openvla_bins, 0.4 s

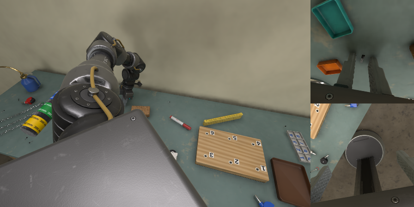R 318 173 231, 0 68 73, 50 63 -59, 110. L -199 -5 954, -31 74 59, 40 67 -62, 22. Base. Head 60 47. Camera 710, 0 -68 -73

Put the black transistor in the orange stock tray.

128 128 128 128 128 128 255 128 127 128 128 128 128 14 128 128 128 128 128
